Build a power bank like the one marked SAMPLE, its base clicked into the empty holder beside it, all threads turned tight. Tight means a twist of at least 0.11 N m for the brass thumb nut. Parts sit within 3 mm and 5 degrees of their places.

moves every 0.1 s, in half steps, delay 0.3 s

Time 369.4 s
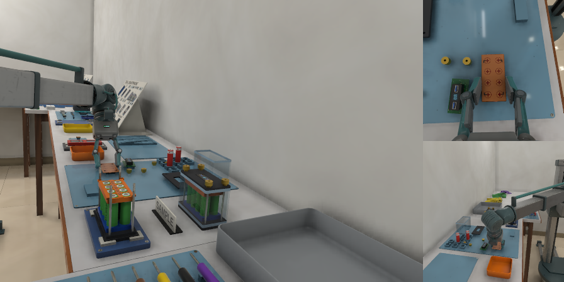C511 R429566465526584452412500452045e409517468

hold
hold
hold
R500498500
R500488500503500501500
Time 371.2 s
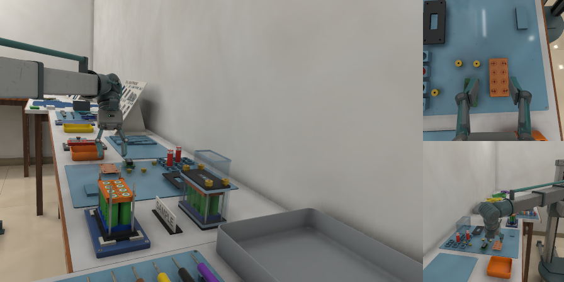C511 R432558467525585453412500452057e413509469

R606498561494502496500
R606500561494502496500
R600504557493502495500
R580512545
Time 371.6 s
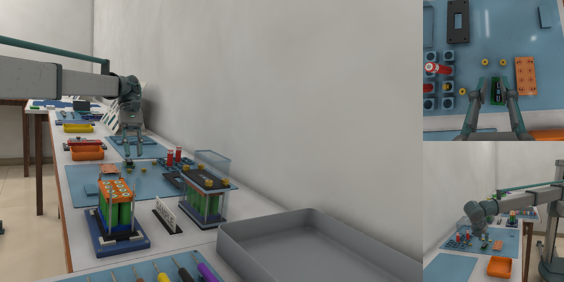C511 R448558476525584453412500453018e427509479

R556518532496500497500
R530516516
hold
hold
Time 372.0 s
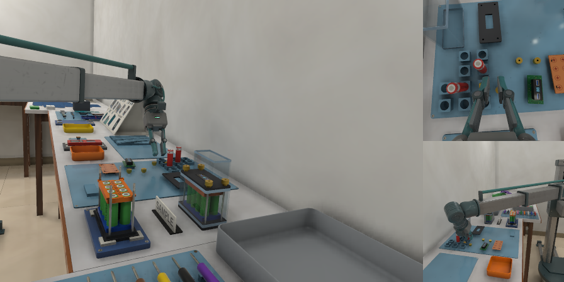C511 R465559486526582449411500454015e442511491

hold
hold
hold
hold
R505504502499498498500
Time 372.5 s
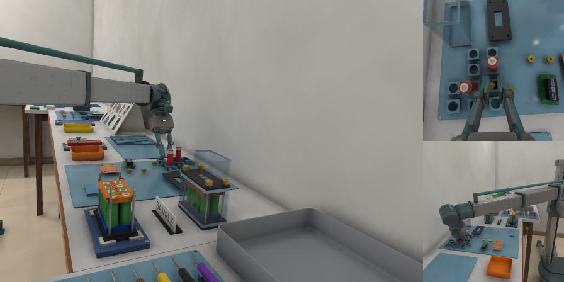C511 R469561488527581448411500454015e446513494

R508510503499494498500
R508512503
R503512501
R500510500
R500510500
hold
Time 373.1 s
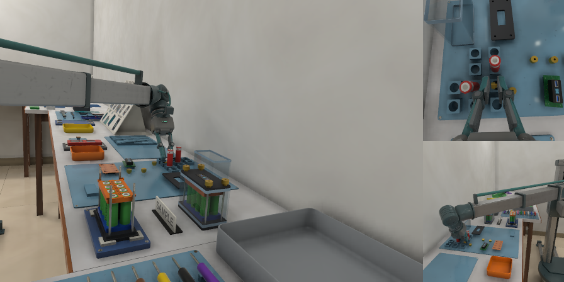C511 R470562488529581449413500452015e446515494

hold
hold
hold
hold
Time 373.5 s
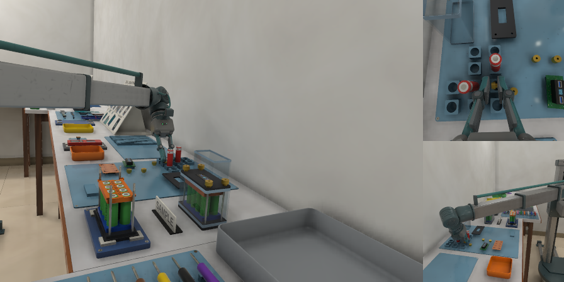C511 R470563489529581449413500451015e446516494

hold
hold
R500502500500500500493
hold
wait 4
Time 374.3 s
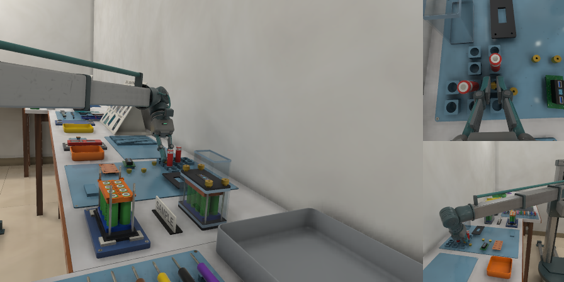C511 R470563488529581449413500451009e446516494

R500500500500500500497
hold
hold
R499498498
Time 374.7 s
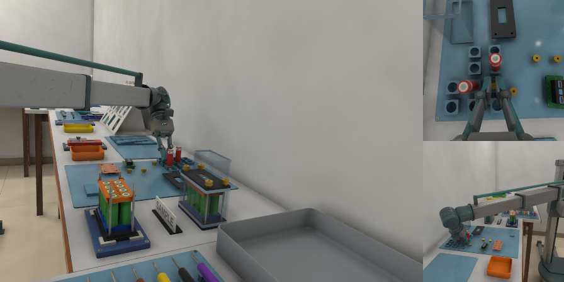C511 R470563489529581449413500451008e446516494

R496498497
R494496496
R494494496
R496490497
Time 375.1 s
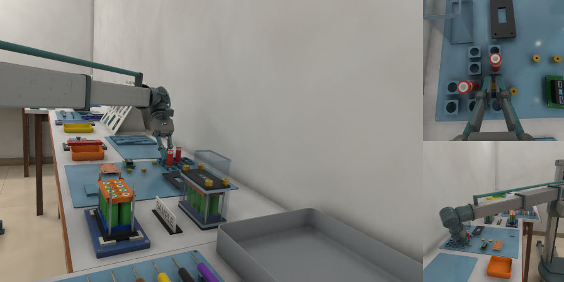C511 R470563488529581449413500451007e446516494

R499486498
R500482500
R500480500
R500478500
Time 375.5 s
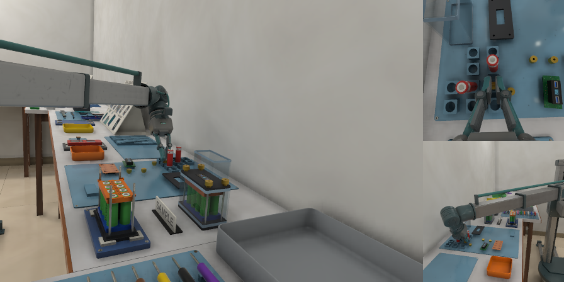C511 R469562488529581449413500451007e445515493

R500478500
hold
hold
hold
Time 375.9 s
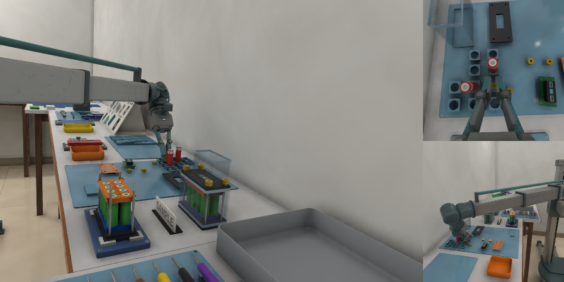C511 R469559488529581449413500451007e445512493

R500500500
hold
R499494498
R495472489504504503500
R491448478506510504500
R484444459512518505500
R477456445517524507500
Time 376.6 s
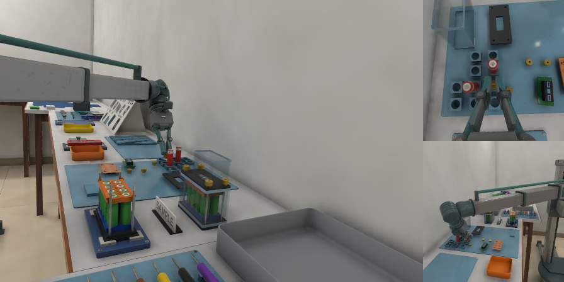C511 R469557488529581449413500451007e445510493

R472476440521528510500
R473490442522532509500
R475498445522532509500
R479504448521532507500
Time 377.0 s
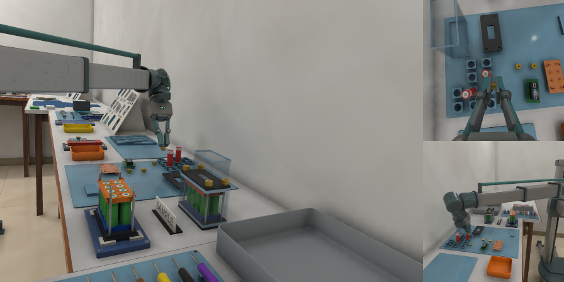C511 R467549482522585452409501459007e446501486

R478508451523532506500
R479510453524532504500
R479510453524532504500
R481508453523532502500
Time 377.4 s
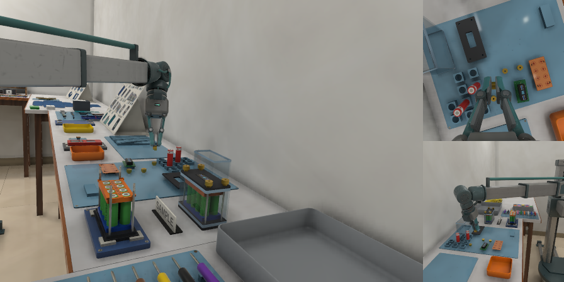C511 R462548471508592462402500480007e448496467

R481508453523532502500
R480508456524532499500
R479508454523530497500
R481508453523530497500
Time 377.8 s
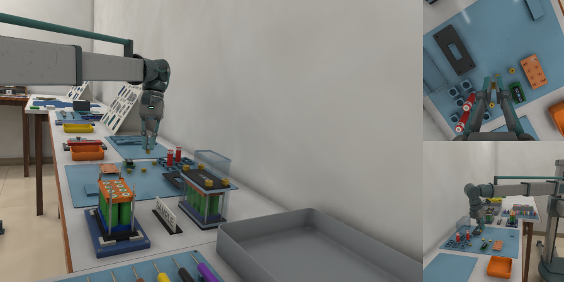C511 R458549463501596474400500497007e448496455

R480508452524530495500
R480510452524532495500
R479512448523532493500
R479516445523532493500
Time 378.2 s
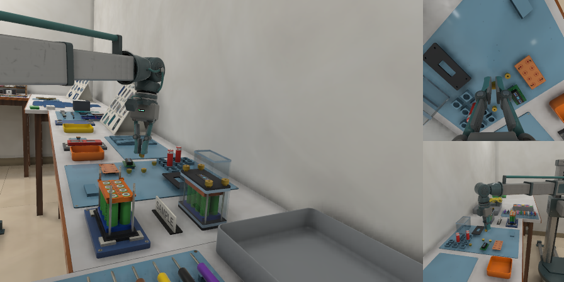C511 R455551455498599488401500516007e446496439

R477524440522530491500
R476532438521530492500
R480546447516524492500
R486552462511516495500
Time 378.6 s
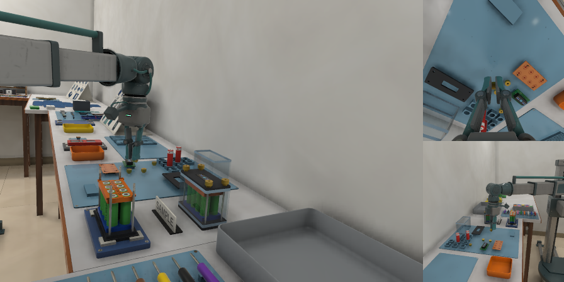C511 R451553446501600503406500535007e440497422

R493544481
R496530493
R499516498
R500510500
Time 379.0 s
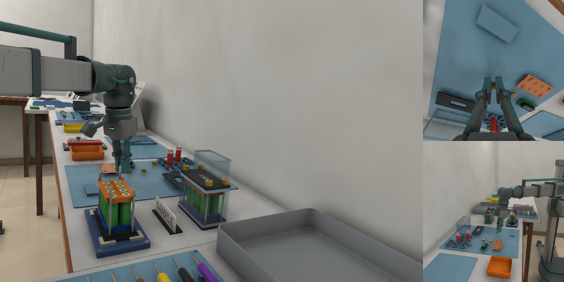C511 R448560437507599513413500549007e433504407

R500508500
hold
hold
hold
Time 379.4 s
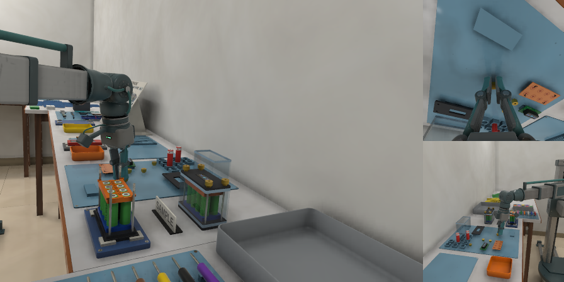C511 R447564436507599513413500550007e433507406

R500500500500500500525
R500498500
R500496500
R500494500500498500500
R500490500505486497500
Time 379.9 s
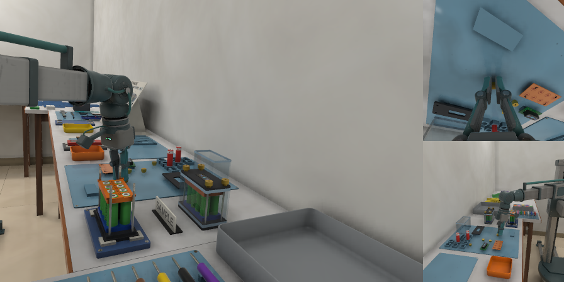C511 R447565436507599513413500550007e433508406

R501486502509474496500
R500484500513466494500
R501484502514462493500
R501486502515460495500
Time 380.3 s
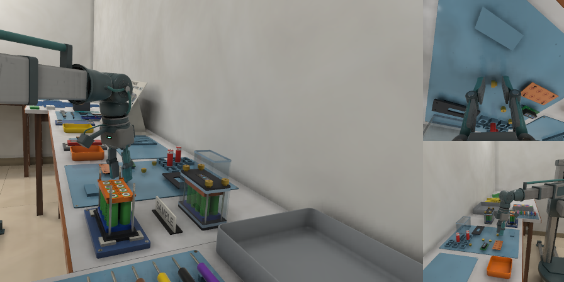C511 R447564436508599515411500546032e433507405

R501488502516460496500
R501488502516462496500
R501488502517462498500
R501488502515462499500
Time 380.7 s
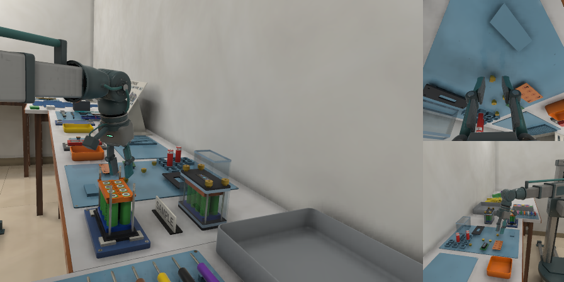C511 R447561436506597525403500524032e433506400

R504490503516460501500
R504490503516460501500
R506492504516460501500
R508494503517462503500
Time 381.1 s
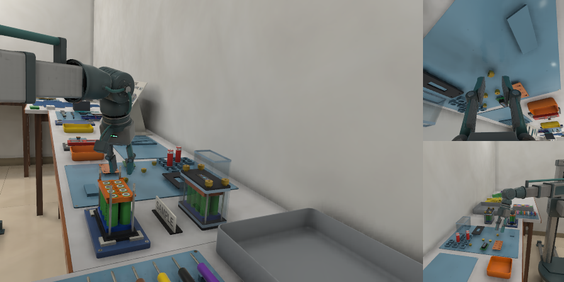C511 R448559437500594535400500501032e435505395

R508496503515462504500
R508498503515462504500
R506498504514460506500
R508500503514460506500
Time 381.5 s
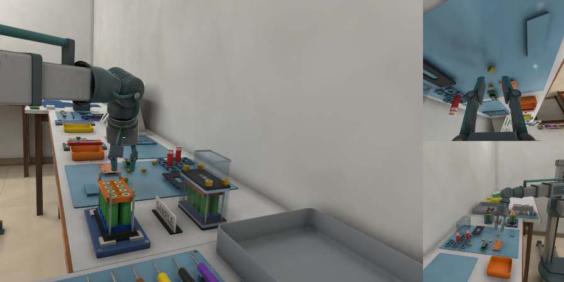C511 R449558437490590543403500477032e441506391

R508502503515460508500
R508502503513460509500
R508502503513462509500
R507504501512462510500
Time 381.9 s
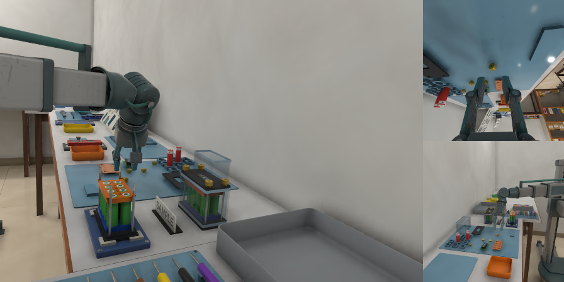C511 R450557438476585547411500454032e449508390

R506506499512462510500
R504510500512460510500
R503512501511460513500
R503514501509460513500
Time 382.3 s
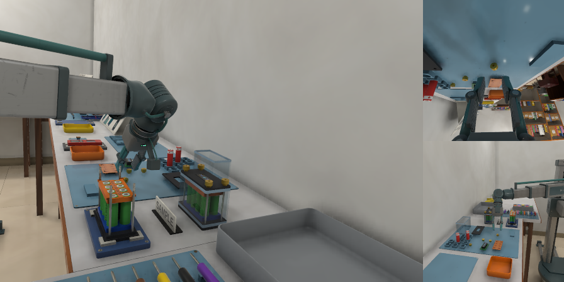C511 R451558438460579546425500434032e458511392

R502512499509464513500
R500510500506474508500
hold
hold
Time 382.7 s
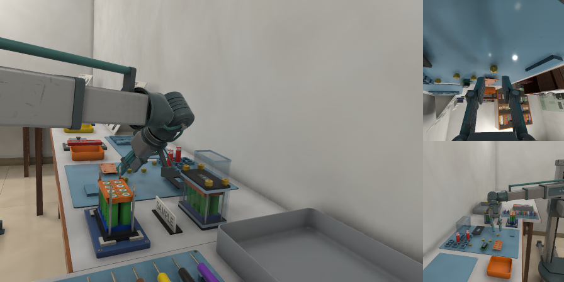C511 R452560438444573539443500418032e467516396

hold
R500510500500502500496
R497520499
R497526499
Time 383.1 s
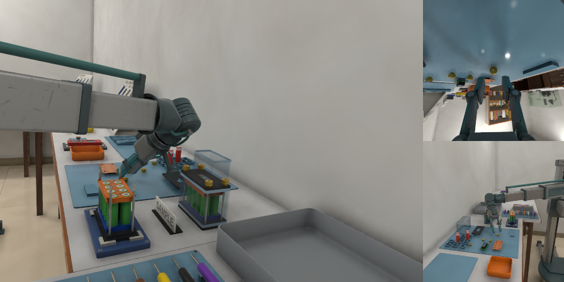C511 R452561438439571536450500413032e471518398

R500524500
R500518500
R500514500
hold
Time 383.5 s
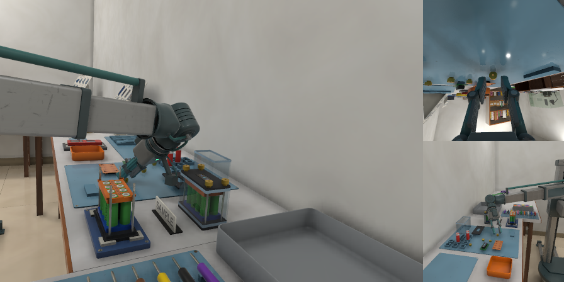C511 R451564438439571536449500414028e471521398

hold
hold
hold
R500502500500500500481
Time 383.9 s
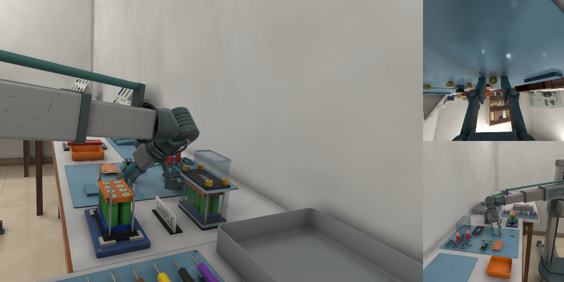C511 R452566438439571536449500414028e471523398

hold
hold
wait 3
R501498502499500498500
R499480503498500496495
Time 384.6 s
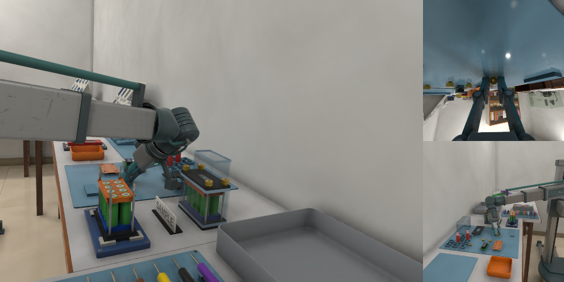C511 R451566438439570536449500414014e471523398

R498460501494500492500
R496448500489500483500
R495452503484500472500
R493468504480500465500
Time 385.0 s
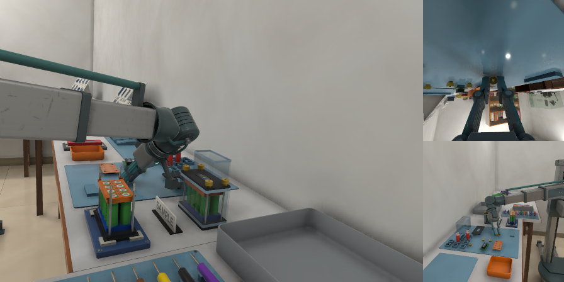C511 R452566438440571536449500414014e470522398

R493484504479500463500
R495494503478500464500
R497500504478500464500
R497502504477500462500
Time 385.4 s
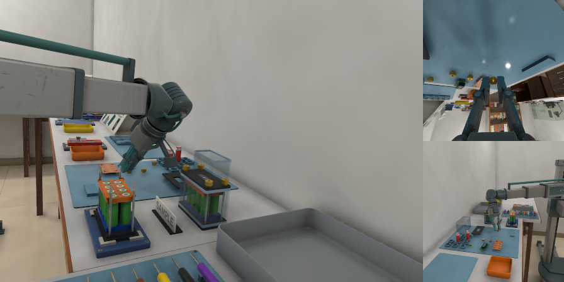C511 R451558438451582529449500414014e464510402

R496502502479500462500
R496502502479500462500
R496502502479500463500
R497502504479500463500
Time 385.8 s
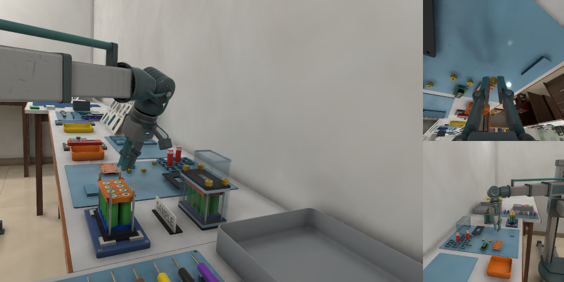C511 R450557439470594517449500414014e454504408

R496504502478500464500
R496504502477500462500
R496504502477500462500
R496502502479500462500
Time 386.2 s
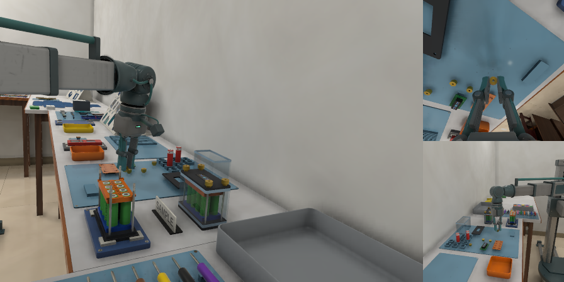C511 R449558439493600504449500414014e442501414

R496502502479500463500
R496504502479500463500
R496506502478500464500
R496506502477500462500
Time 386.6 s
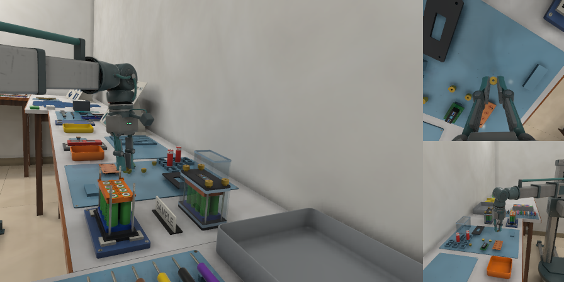C511 R449558439516598491449500414014e431502421

R496504504477500462500
R494506505479500462500
R496510504479500463500
R495520503482500469500
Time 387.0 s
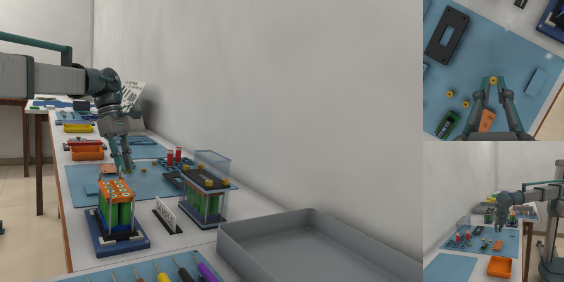C511 R448559440537590478449500414014e420507428

R495528503485500474500
R496524502489500483500
hold
hold
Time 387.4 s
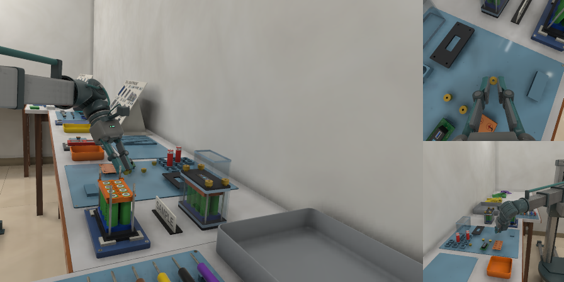C511 R447561440556576467449500414014e410515435

hold
R498506501
R498512501
R500514500
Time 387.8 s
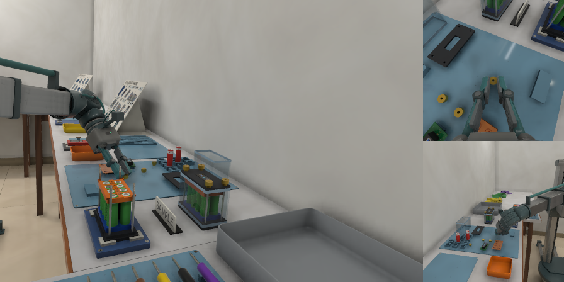C511 R447564441561570464449500414014e407521437

R500512500
R500510500
hold
R500504500
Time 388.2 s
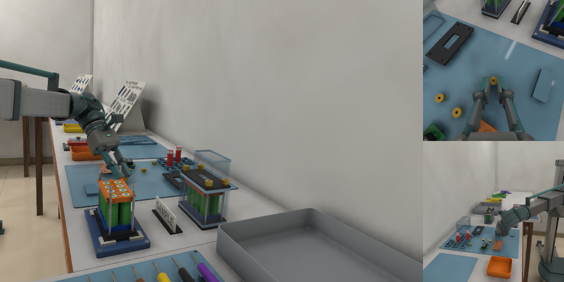C511 R447566441561570464449500414014e407522437

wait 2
R500502500500500500540
R500502500500500500540
R500502500500500500540
R500502500501500502540
R499502498501500502535
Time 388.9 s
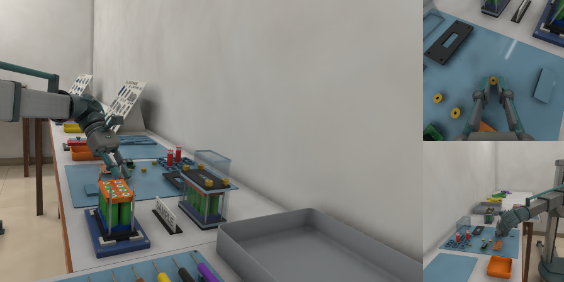C511 R447566441561570464449500414014e407523437

hold
hold
hold
R499490503501502502500
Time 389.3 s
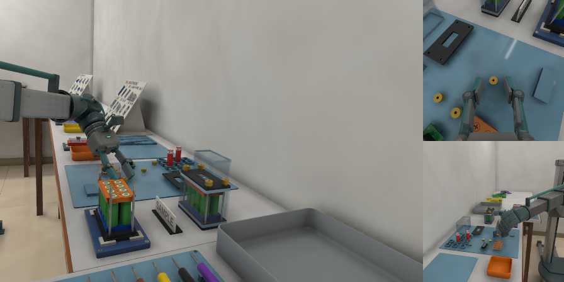C511 R447567441561571464449500414047e407523437

R496470509503504505500
R488460517508510512500
R479466526512516521500
R475480530517520525500
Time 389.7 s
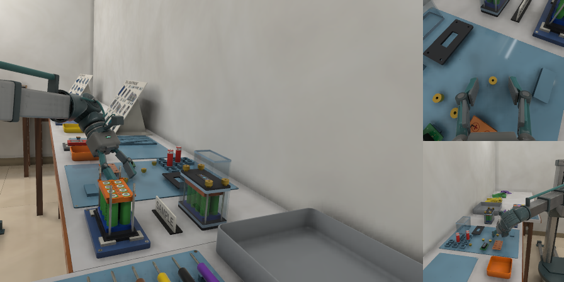C511 R447566441560571464449500414056e407523437

R475488530521522528500
R476492528523524529500
R478492527523524529500
R478494527525524528500
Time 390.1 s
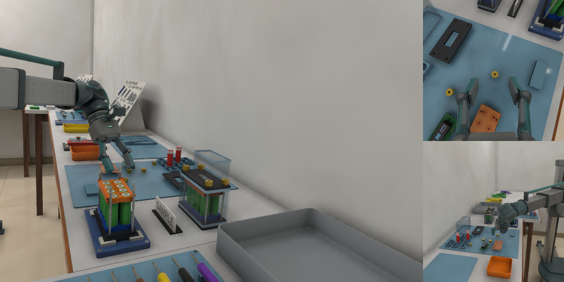C511 R444561445550579465442500418056e410514440

R478494527526524525500
R479494526526524525500
R479494526528524524500
R478496529528522524500
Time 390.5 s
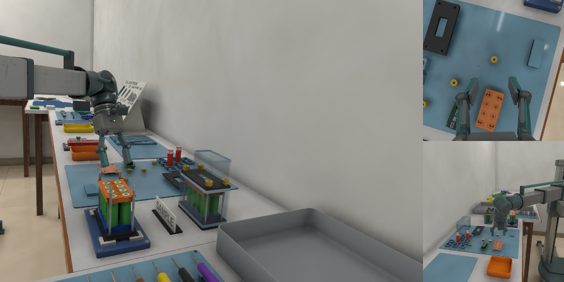C511 R439559449531591471431500428056e416507442

R475498530529522521500
R476504532528522520500
R476512532527520518500
R481514525520516513500
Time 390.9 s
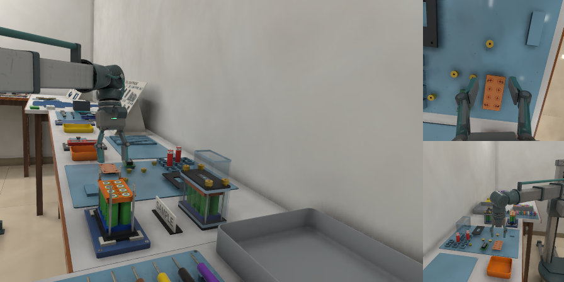C511 R436558454513598483421500439056e421503440

R489510514
hold
R498502501501500502500
hold
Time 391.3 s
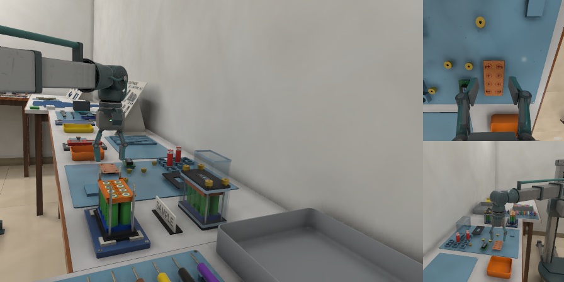C511 R432560460501600498414500449056e423503437

hold
R500500500
R499506503500502500500
R498518505502504499500
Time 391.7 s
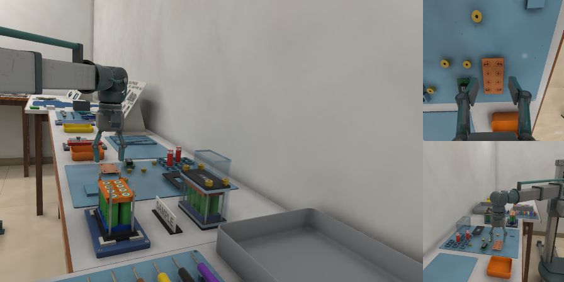C511 R431560460500600500413500450056e424503437

R496528506
R497528504500502500500
R499522503
R501516502
R500512500
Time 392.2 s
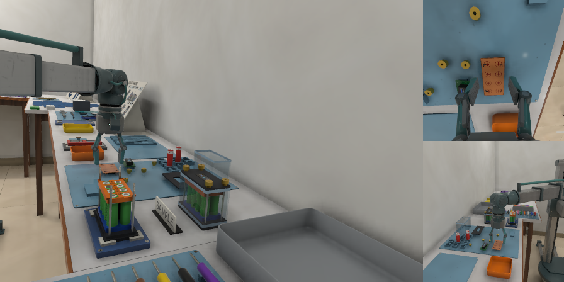C511 R431563461500600500413500451056e423506437

hold
hold
hold
R500500500500500500484
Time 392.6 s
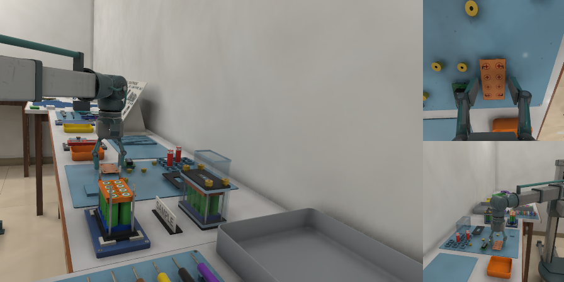C511 R431566461500600500412500452056e423508437

hold
hold
hold
hold
hold
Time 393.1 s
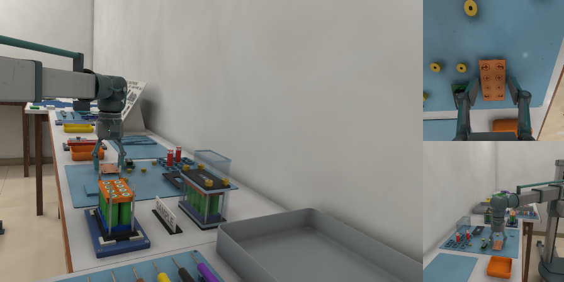C511 R431567461500600500412500452053e423509437

R501496497500500500494
R506478486
R513456467
R523440439
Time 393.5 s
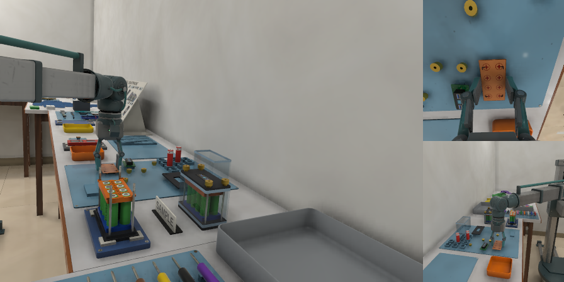C511 R431566461500600500412500452045e423509437

R534436416
R539440400
R541442395
R543446394
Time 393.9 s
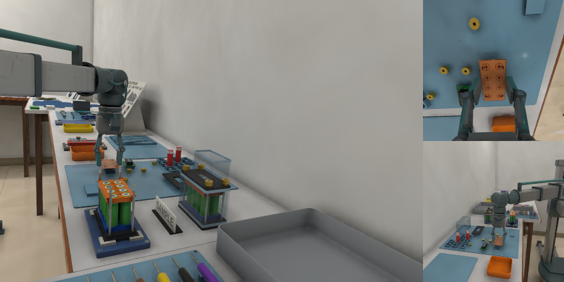C511 R432560456500600500413500452045e425503432

R543446394
R543448394
R540446393500502500500
R540446393
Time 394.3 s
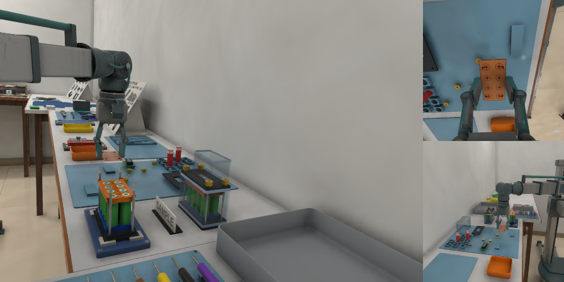C511 R440550438500600500413500452045e430494415

R543446394
R543448394
R543448394
R542450392497500499500
